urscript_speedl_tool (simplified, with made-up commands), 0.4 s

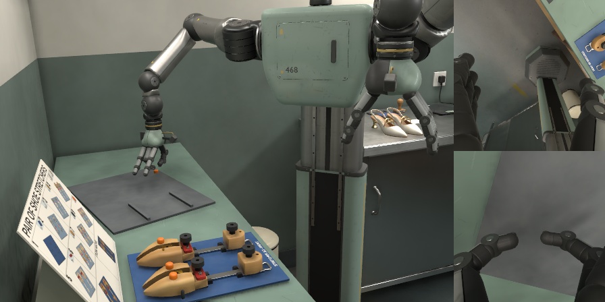R -277 510 1532, -1 100 -3, -42 -3 -91, 25, tips 0 -22 129, 23 102 129, 0 21 131, -23 101 131. L 287 223 782, 0 100 0, -89 0 45, 126, tips 0 76 145, 23 -74 147, 0 -74 147, -23 -74 147. Base. Camera 1429, -1 29 96, 100 4 0

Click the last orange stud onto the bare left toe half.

right: speedl(in_tool([-0.131, -0.176, 0.019, 0.00, -0.02, 0.42]), a=5)
right: rq_move(203)
right: set_thumb([0.000, 0.000, 0.000])
right: set_index([0.000, 0.000, 0.000])
right: set_middle([0.000, 0.000, 0.000])
right: set_ring([0.000, 0.000, 0.000])
left: speedl(in_tool([0.000, 0.000, 0.000, 0.00, 0.00, 0.00]), a=5)
left: rq_move(0)
left: set_thumb([0.000, 0.000, 0.000])
left: set_index([0.000, 0.000, 0.000])
left: set_middle([0.000, 0.000, 0.000])
left: set_ring([0.000, 0.000, 0.000])
set_base([0.000, 0.000, 0.000])
